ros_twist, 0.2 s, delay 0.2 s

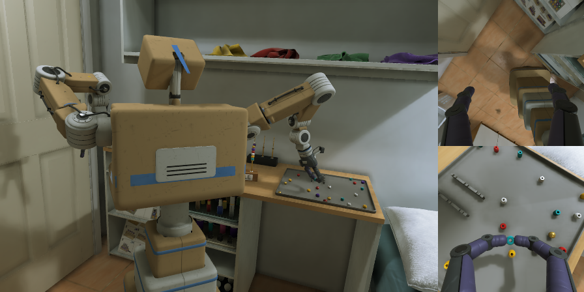R 35 -670 53, -8 -48 -88, -99 17 0, 9, tips 0 -14 129, 0 12 130. L 409 216 137, 0 0 -100, 0 -100 0, 126, tips 0 75 146, 0 -74 147. Base. Camera -936 277 521, 88 -41 -25, -41 -91 5

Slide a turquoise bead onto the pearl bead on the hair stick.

right_twist: {linear: {x: 0.222, y: 0.024, z: 0.078}, angular: {x: -0.01, y: 0.03, z: 0.87}}
right_gripper: {position: 0.000}
right_thumb: {thumb_x: 0.000, thumb_y: 0.000, thumb_z: 0.000}
right_index: {index_x: 0.000, index_y: 0.000, index_z: 0.000}
left_twist: {linear: {x: 0.000, y: 0.000, z: 0.000}, angular: {x: 0.00, y: 0.00, z: 0.00}}
left_gripper: {position: 0.126}
left_thumb: {thumb_x: 0.000, thumb_y: 0.000, thumb_z: 0.000}
left_index: {index_x: 0.000, index_y: 0.000, index_z: 0.000}
cmd_vel: {linear: {x: 0.000, y: 0.000}, angular: {z: 0.00}}
